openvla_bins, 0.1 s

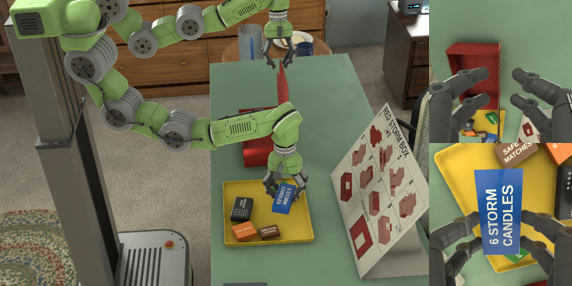R 205 141 1623, 9 80 59, -94 -12 30, 43, tips 18 -30 146, 18 30 146, -18 30 146, -18 -29 147. L 220 -274 1925, 7 90 43, 100 -7 -1, 26, tips 18 21 147, 18 -22 147, -18 -21 146, -18 21 147. Base. Camera 1172, -8 -80 -59

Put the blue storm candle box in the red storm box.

121 114 139 130 146 140 58 128 128 128 128 128 128 128 128 128 128 128 128 128 128 128 128 128 128 53 128 128 128 128 128 128 128 128 128 128 128 128 128 128 128
